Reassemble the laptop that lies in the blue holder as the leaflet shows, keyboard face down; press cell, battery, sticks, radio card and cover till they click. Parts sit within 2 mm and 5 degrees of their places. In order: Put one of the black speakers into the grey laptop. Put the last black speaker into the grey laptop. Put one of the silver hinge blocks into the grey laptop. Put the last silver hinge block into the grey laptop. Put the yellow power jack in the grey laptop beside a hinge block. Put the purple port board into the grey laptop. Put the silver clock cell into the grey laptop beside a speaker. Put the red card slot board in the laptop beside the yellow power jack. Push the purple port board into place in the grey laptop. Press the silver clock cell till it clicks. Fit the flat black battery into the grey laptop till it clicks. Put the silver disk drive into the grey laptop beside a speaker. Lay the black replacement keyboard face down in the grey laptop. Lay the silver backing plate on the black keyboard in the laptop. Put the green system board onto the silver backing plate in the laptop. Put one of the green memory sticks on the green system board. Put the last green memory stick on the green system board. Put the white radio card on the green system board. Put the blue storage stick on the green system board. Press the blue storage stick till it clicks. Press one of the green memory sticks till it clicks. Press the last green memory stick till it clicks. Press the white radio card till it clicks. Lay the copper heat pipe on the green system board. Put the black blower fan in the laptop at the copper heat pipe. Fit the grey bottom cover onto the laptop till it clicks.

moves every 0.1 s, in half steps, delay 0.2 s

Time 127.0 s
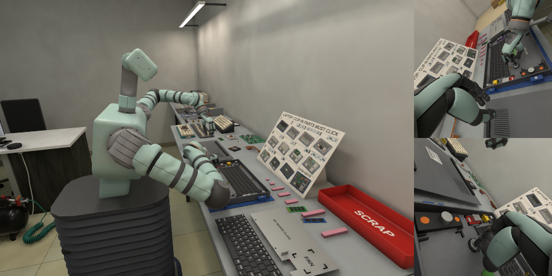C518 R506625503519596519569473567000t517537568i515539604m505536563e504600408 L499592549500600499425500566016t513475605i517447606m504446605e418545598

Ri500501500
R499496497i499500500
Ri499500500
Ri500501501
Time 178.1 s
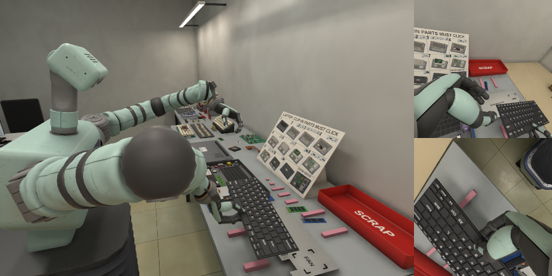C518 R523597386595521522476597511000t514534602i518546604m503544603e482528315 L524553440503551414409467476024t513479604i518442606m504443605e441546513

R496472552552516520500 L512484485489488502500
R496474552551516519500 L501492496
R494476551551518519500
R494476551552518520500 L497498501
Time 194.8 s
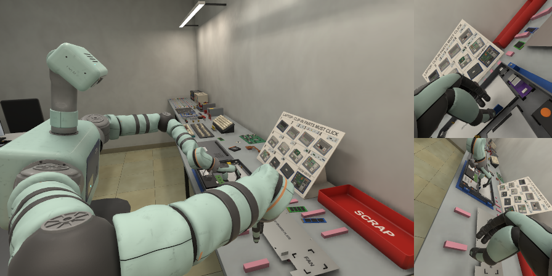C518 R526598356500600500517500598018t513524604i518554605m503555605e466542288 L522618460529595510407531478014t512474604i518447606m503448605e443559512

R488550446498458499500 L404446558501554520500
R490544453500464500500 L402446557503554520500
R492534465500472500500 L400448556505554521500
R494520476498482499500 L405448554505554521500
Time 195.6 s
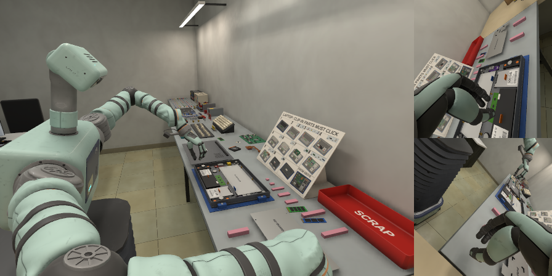C518 R523615339500600501474499597018t513524604i518554605m503555605e468550288 L484597481508600501412506547013t512473604i518447606m503448605e401535531

L479486511
L492494504500504504500
hold
hold
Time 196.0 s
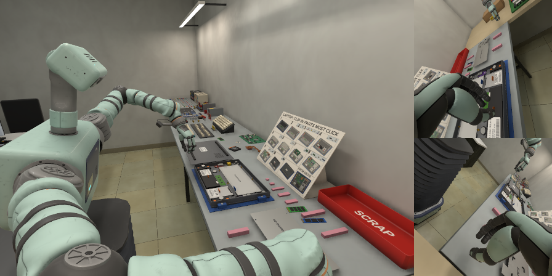C518 R523615339500600500474500597018t513524604i518554605m503555605e468550288 L474592486502600500423501563013t512473604i518447606m503448605e391534531

hold
B506505499
B517513498
B528521498
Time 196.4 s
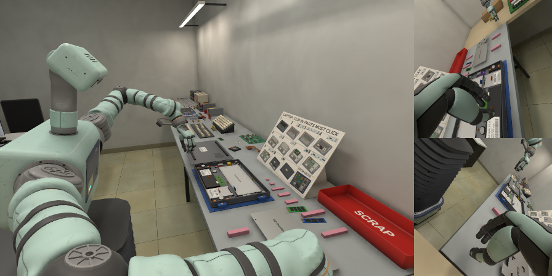C518 R523615339500600500474500597018t513524604i518554605m503555605e468550288 L474592486500600500423500564013t512473604i518447606m503448605e392534531

B537527497
B543532496
B545535496
B545534496
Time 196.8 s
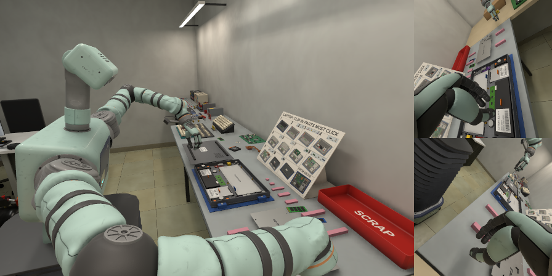C518 R531615349500600501475500597018t513524604i518554605m503555605e477550299 L483592496501600500423500564013t512473604i518447606m503448605e402534542

B541530496
B534525497
B524519498
B513510499
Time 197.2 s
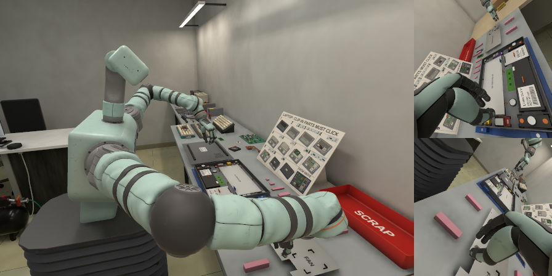C518 R546615368500600500476500597018t513524604i518554605m503555605e490550317 L500592515500600500424500565013t512473604i518447606m503448605e418534561

hold
hold
hold
hold
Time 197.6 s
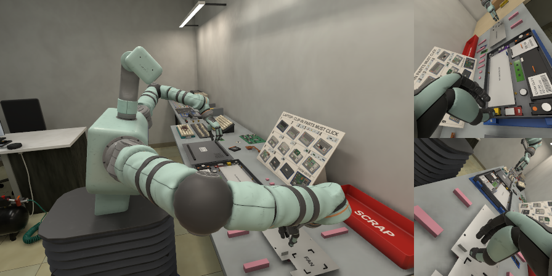C518 R551614374500600500476500597018t513524604i518554605m503555605e494549323 L506592522500600500425500566013t512473604i518447606m503448605e424534568

hold
hold
hold
hold
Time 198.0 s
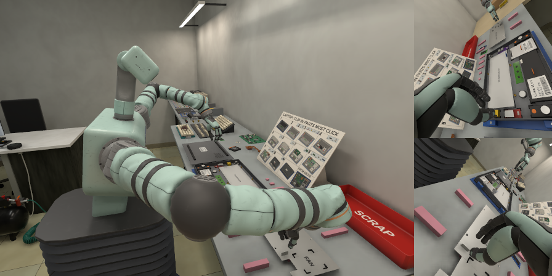C518 R551615373500600500476500597018t513524604i518554605m503555605e495550323 L506592521500600500425500566013t512473604i518447606m503448605e424534568

hold
hold
R499512504
R498526506
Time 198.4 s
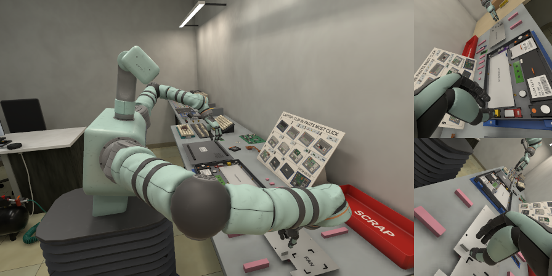C518 R550614373500600500476500597018t513524604i518554605m503555605e495550323 L506592521500600500425500566013t512473604i518447606m503448605e424534568

R496534505500498500500
R494538504
R495532502
R497524501
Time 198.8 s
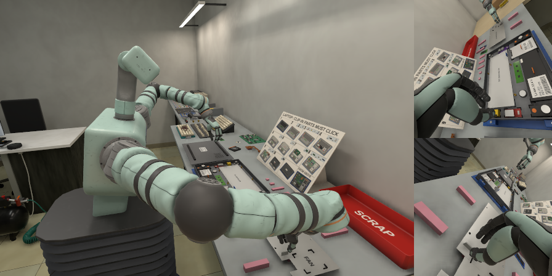C518 R550621374500600500476500597018t513524604i518554605m503555605e496553324 L506592521500600500425500566013t512473604i518447606m503448605e424534568

R497510501
hold
hold
Lt500501500i499499500
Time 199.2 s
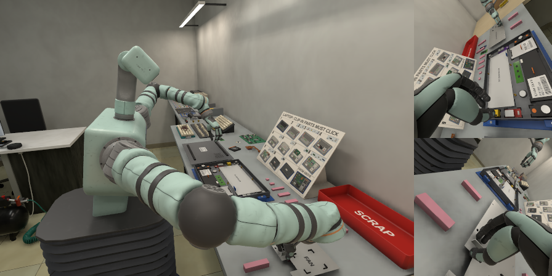C518 R550626374500600500475500597018t513524604i518554605m503555605e497555324 L506592521500600500425500566013t512473604i518447606m503448605e424534568

Lt500509502i499490502m501506495
Lt500522502i498476502m501515480
Lt500531500i496469499m502516466
Lt501528497i496475496m501507467
Lm501501481
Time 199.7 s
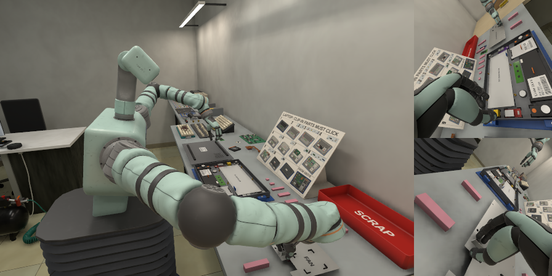C518 R550626374500600500475500597018t513524604i518554605m503555605e497555324 L506592521500600500425500566024t512482606i517436608m504456597e424534568

Lm500500493
Lm500500496
Lm500499497
Rt500504500i500496500m500495500 Lt500491501i500506501
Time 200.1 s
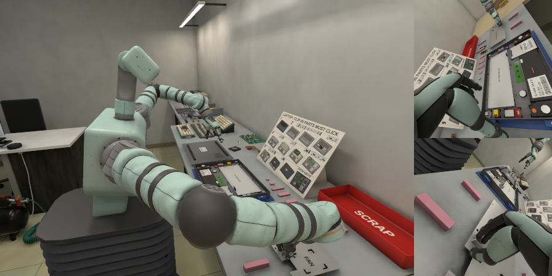C518 R550626374500600500475500597018t513524604i518554605m503555605e497555324 L506592521500600500425500566059t513509604i513412604m505464565e424534568

Lt500485501i500511501
Rt500504500i500496500m500495500 Lt500486501i500511501
Rt500504500i500496500m500495500 Lt499489500i499512500
Ri500496500m500495500 Lt499488500i499513500
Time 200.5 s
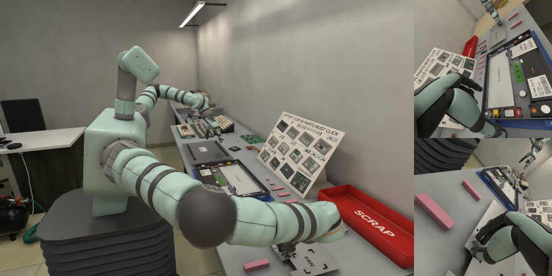C518 R550626374500600500476500597011t513527604i518551605m503551605e497555324 L506592521500600500425500566045t513499605i513420605m505463562e424534568

Rt500504500i500495500m500495500 Lt500487500i500512500
Rt500504500i500495500m500495500 Lt500489500i500512500
Rt500504500i500495500 Lt501489498i502512498m500500499
Rt500501500m500499500 Lt500502500i500501500m500501500
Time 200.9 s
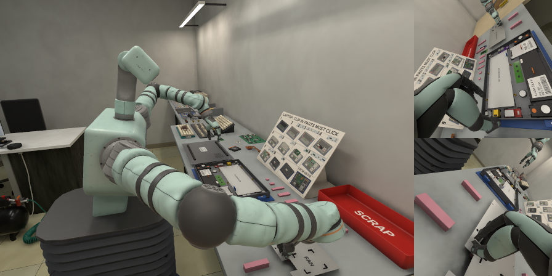C518 R550626374500600500475500597003t513530604i518547605m503546605e497555324 L506592521500600500425500566026t513487605i512433605m505463562e424534568

R498498499t502518492i499489494m500494496 Lt499500500i500501500m500500501
Rt505535479i497478486m501488492 Lt501486496i501514496m500500499
Rt508543465i496471478m501483489 Lt500499500i500501500m500499500
Rt508542466i496472479
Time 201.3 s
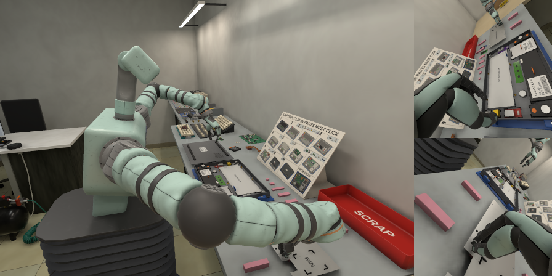C518 R550626374500600500475500597000t513532604i518542605m503543605e497555324 L506592521500600500425500566017t513482604i513440605m505464562e424534568

Ri496471479m502483489 Lm500500501
hold
hold
hold
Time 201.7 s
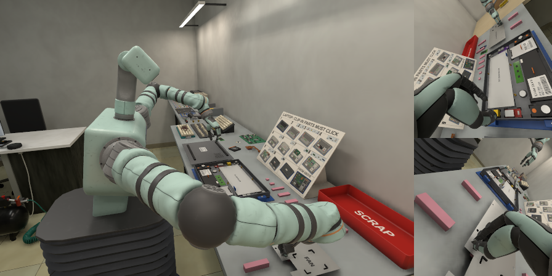C518 R550626374500600500475500597000t513535603i518542605m504543605e497555324 L506592521500600500425500566014t513479604i513442605m505463562e424534568

hold
R498496499502500501500
R498492499506500500500
R498490499509500499500
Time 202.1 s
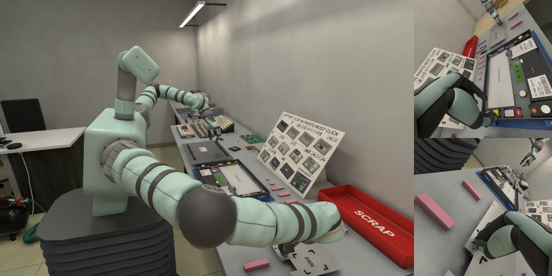C518 R550626374500600501475500597000t513535603i518542605m503543605e497555324 L506592521500600500425500566016t513481604i513441605m505463563e424534568

R498490499509502499500
R498490499509500499500
R498490499509500499500e497516497
R498490499509500499500e492528493
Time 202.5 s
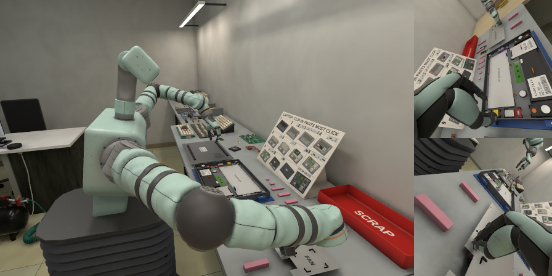C518 R550625374500600506476494597000t514535603i518543605m503543605e496555324 L506592521500600500425500566016t513481604i513441605m505463563e424534568

R496490499510500502500e493530495
R499490497510502502500t507540468i497469478e493528495
R499490497511502500500e491528495
R496492499511500500500e493532495
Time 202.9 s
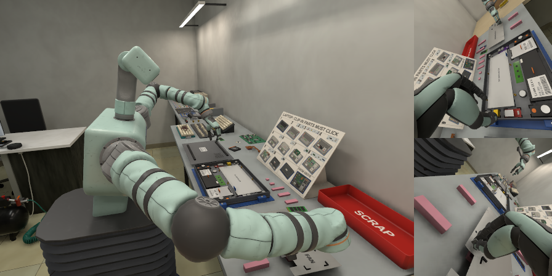C518 R550623374500599514476486596000t514536603i518543605m503543605e494561322 L506592521500600500425500566016t513481604i513441605m505463563e424534568

R498488499509500499500e493530497
R498490499509500499500e494530500
R498490499511500500500t507539469i497468476m502481487e494526500
R496490499511502500500e494530500
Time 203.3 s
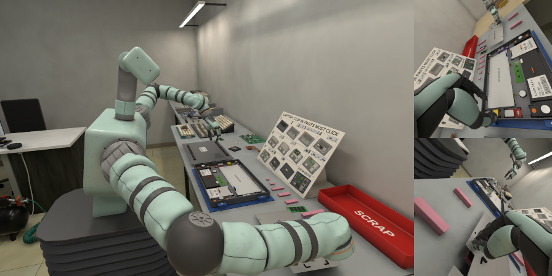C518 R550622374500598521476480595000t514536603i518544605m503543605e492566321 L506592521500600500425500566016t513481604i513441605m505463563e424534568

R498490499509502499500e493534502
R498488499511500500500t506538470e495528502
R497488501513500500500e496534505
R492480516509500499500e494532504
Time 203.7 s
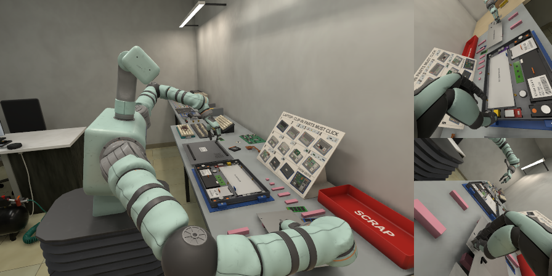C518 R550620374500596529477472593000t514537602i518544605m503543605e489573320 L506592521500600500425500566016t513481604i513441605m505463563e424534568

R485468541507500498500e494526504
R477468573e500538511
R470480602e507544520
R466492618
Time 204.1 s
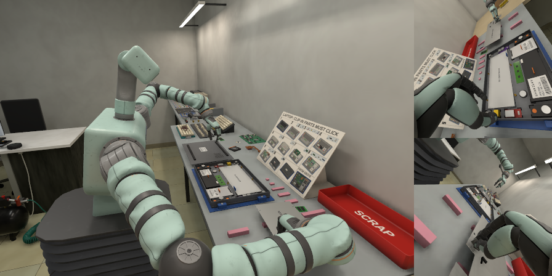C518 R549616378500594535477466591000t514537602i518544605m503543605e488578320 L506592521500600500425500566016t513481604i513441605m505463563e424534568

R464494623
R463496627
R463496627
R462496624t505537472
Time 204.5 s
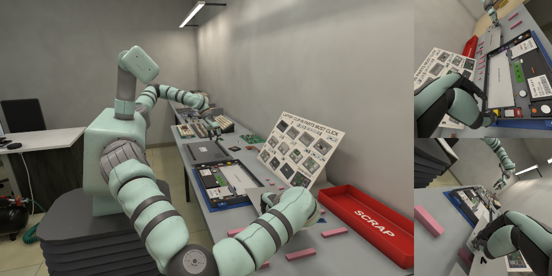C518 R541614407500594535477466591000t514537602i518544605m503543605e493587328 L506592521500600500425500566016t513481604i513441605m505463563e424534568

R461496626
R463496627
R463496627
R463500621
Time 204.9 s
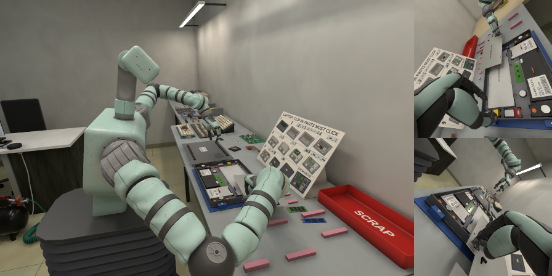C518 R534614431500594535477466591000t514537602i518544605m503543605e499591337 L506592521500600500425500566016t513481604i513441605m505463563e424534568

R465504609
R472512586
R482516559
R487514534
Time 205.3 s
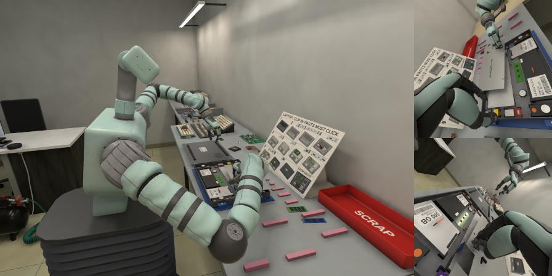C518 R526614458500594535477466591000t514537602i518544605m503543605e508595355 L506592521500600500425500566016t513481604i513441605m505463563e424534568

R493506512
hold
hold
Rm502480486
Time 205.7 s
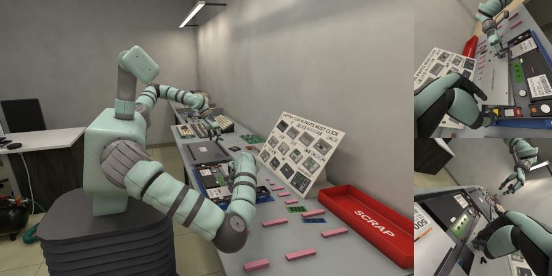C518 R524618467500594535477466591000t514537602i518544605m503543605e509598363 L506592521500600500425500566016t513481604i513441605m505463563e424534568

hold
L499496497
R500496496 L500496496
hold
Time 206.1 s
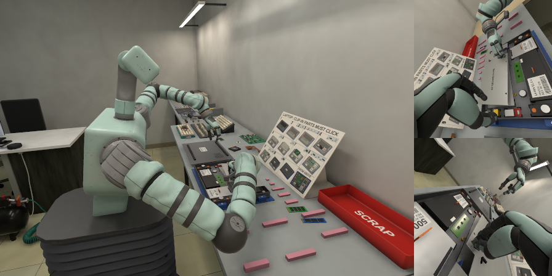C518 R524618467500594535477466591000t514537602i518544605m503543605e509598363 L506592521500600500425500566016t513481604i513441605m505463563e424534568

hold
hold
R496498499502494501500
R496498499506488500500t504537473i497467475m502480485
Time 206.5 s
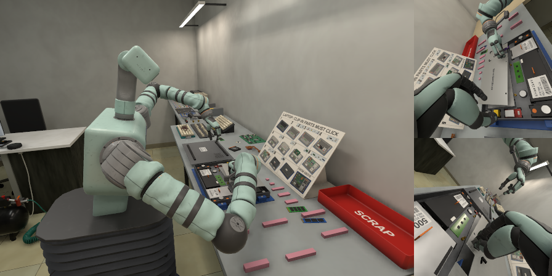C518 R524618466500594535477466591000t514537602i518544605m503543605e509598362 L506592521500600500425500566016t513481604i513441605m505463563e424534568

R496502499510484502500
R497510497510482502500
R497516497
R496518499
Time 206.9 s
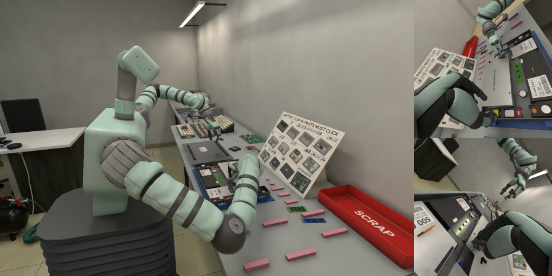C518 R523619466495591540467460586000t513537602i518544605m503543605e508600364 L506592521500600500425500566016t513481604i513441605m505463563e424534568

R496510499500498500500
hold
hold
R501502498500502500500
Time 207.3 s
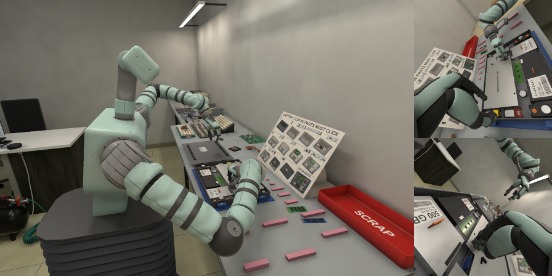C518 R523622466494591541466460585000t513537602i518544605m503543605e507602364 L506592521500600500425500566016t513481604i513441605m505463563e424534568

R503508497
R503510497
R501508498
hold
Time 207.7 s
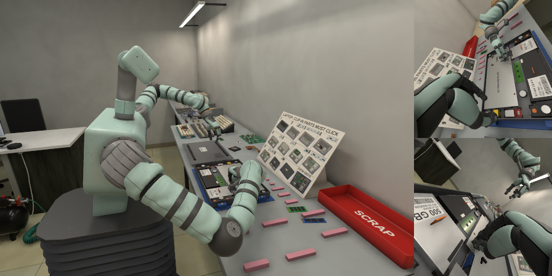C518 R524624466494591540466460585000t513537602i518544605m503543605e507602364 L506592521500600500425500566016t513481604i513441605m505463563e424534568

Rt504536474
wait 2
R498498499e508490496
Re521466489
Re527450485
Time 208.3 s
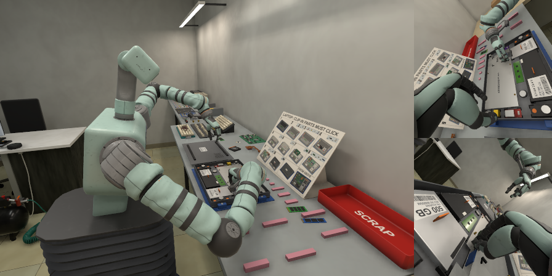C518 R524625466494591540466460585000t513537602i518544605m503543605e507602364 L506592521500600500425500566016t513481604i513441605m505463563e424534568

Re528446489
Re524448492
hold
R499498497
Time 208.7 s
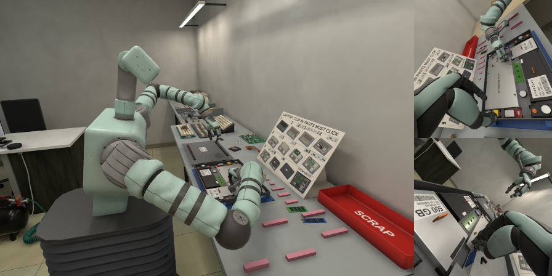C518 R524625466494591540466460585000t513537602i518544605m503543605e513590361 L506592521500600500425500566016t513481604i513441605m505463563e424534568

hold
Rt503536475m502479484
hold
Rt501525486i498476486m501485491
Rt500507497i500494497m500496498
Rt500499500i500501500m500501500
Ri500501500m500501500
Rt500498500i499501499m500501499
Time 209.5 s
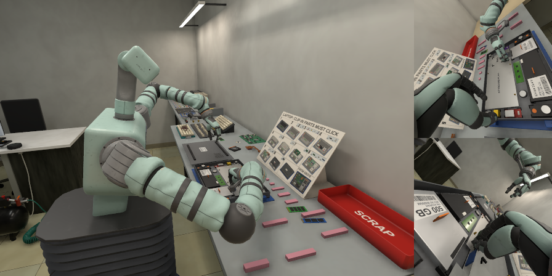C518 R524625466494591540466460585000t513536602i518545606m503544606e513589361 L506592521500600500425500566016t513481604i513441605m505463563e424534568

Rt500497500i500501499m500501499
Rt500491501i500505499m500507499
Rt499488502i500506500m500508499
Rt499486503m500505500
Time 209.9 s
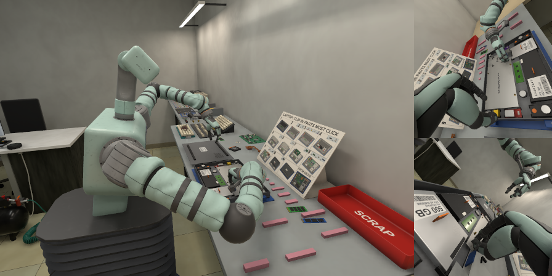C518 R524625466494591540466460585000t514536602i518548605m503546606e513589361 L506592521500600500425500566016t513481604i513441605m505463563e424534568

Rt500486503i500502500
R500496496t500485503 L499498504500498500500
R500480496t500485503i500499500 L502504522500488500500
R499462485498504499500t501485502 L508508546500476500500
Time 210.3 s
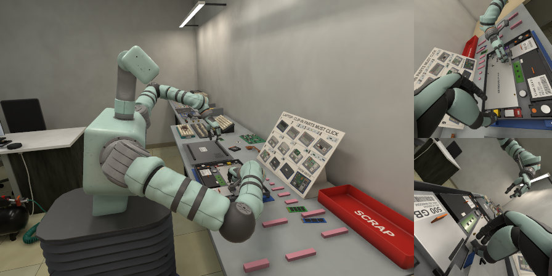C518 R524624467494591540466460585009t512531603i518553605m503553605e513589361 L506592521500600500425500566016t513481604i513441605m505463563e424534568

R503450458494514500500 L511514573500464500500
R508446426487522500500t501499500e498426431 L514520593500454500500
R512448400482530502500t500508500 L516524604503448499500
R518448385480536503500t500510499 L520526612503444499500
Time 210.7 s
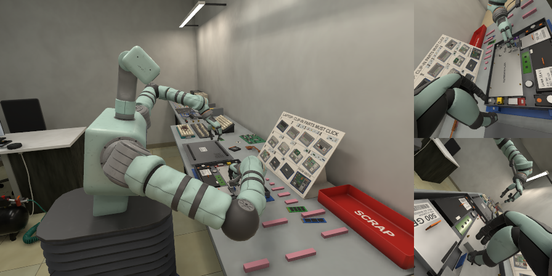C518 R525616460497593537473464589024t513516605i518552605m503553605e514578352 L508595534500600499412500548016t513481604i513441605m505463563e420535568

R520448379477538504500 L520528617502442501500
R520448377478538507500 L520528617502442501500
R520450377478538509500t500502500 L520526617503442499500
R519450381478538509500 L520526617503442499500
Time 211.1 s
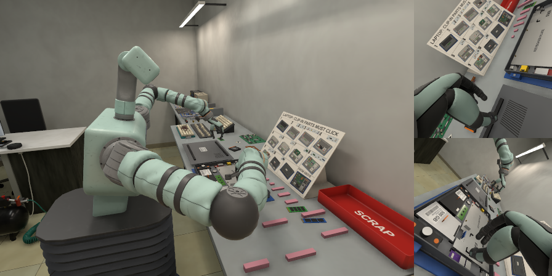C518 R529606438503597524495476597016t513524605i518552605m503553605e508562336 L512601556499600500401499512016t513481604i513441605m505463563e419536569

R516452389478536507500 L520528618503442499500e543508499
R515458403481530506500 L519528614503444499500
R512468428487522506500 L519524603503450499500
R508480452492514505500 L516522589503456499500
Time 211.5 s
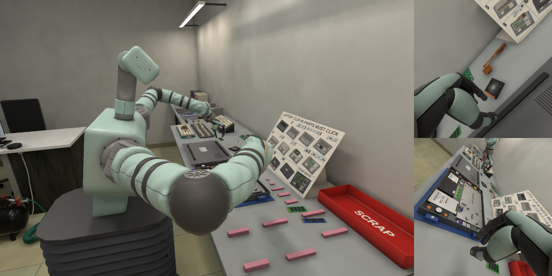C518 R534595409502600506527494596014t513526605i518552605m503553605e489544320 L517609586499600499407499464016t513481604i513441605m505463563e428539569

R503490475495508502500 L513514567503466499500
L508508541503478499500
L502502518
L499498504
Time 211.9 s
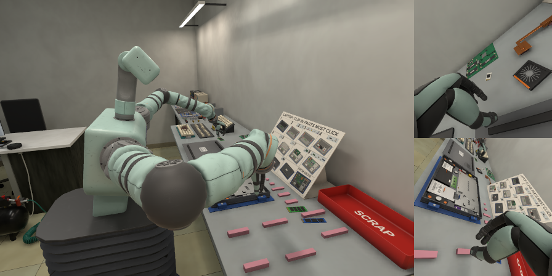C518 R535592400500600500537500593014t513526605i518552605m503553605e486541319 L520614603500600499421499438016t513481604i513441605m505463563e436543568

hold
hold
B500501499
B500507496
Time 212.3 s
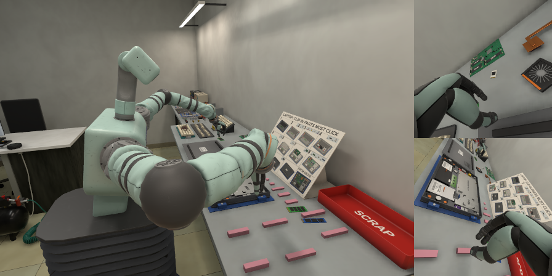C518 R535592400500600500537500593014t513526605i518552605m503553605e486541319 L520614605500600500423500436016t513481604i513441605m505463563e436543568

B499517489
B499527482
B498536476
B498545471
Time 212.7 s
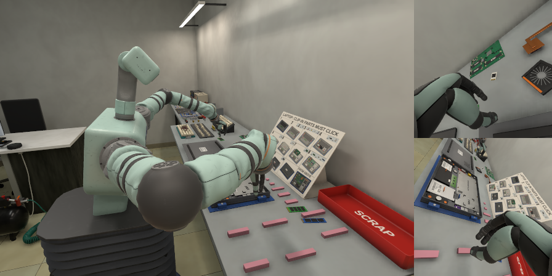C518 R534592400500600501538500592014t513526605i518552605m503553605e483541321 L523613605500600501422500438016t513481604i513441605m505463563e437543571

B498552466
B499558462
B499562459
B498565457
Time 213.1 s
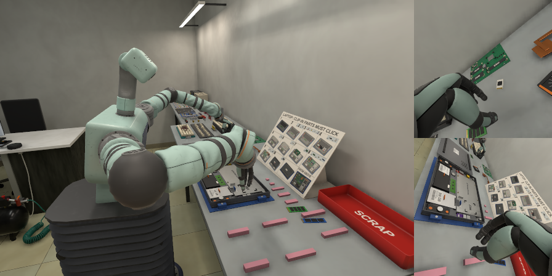C518 R524592410500600500547500588014t513526605i518552605m503553605e463541338 L533614616500600500416500446016t513481604i513441605m505463563e447543592

B498566457
B499565458
B499562459
B498558461
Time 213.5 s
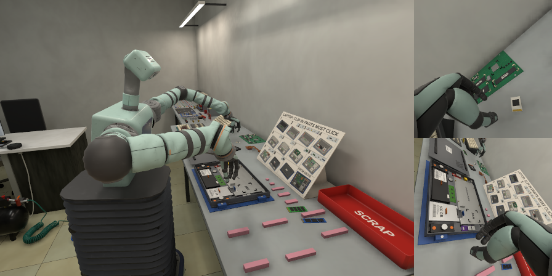C518 R514592422500600500557500582014t513526605i518552605m503553605e447541355 L548614625500600500410500456016t513481604i513441605m505463563e458543609

B498553465
B498546470
B499538475
B499528481
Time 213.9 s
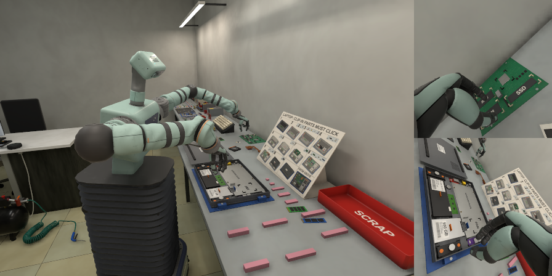C518 R506592436500600500567500574014t513526605i518552605m503553605e431541376 L564614633500600500405500467016t513481604i513441605m505463563e472543628

B499518488
B499508495
hold
hold
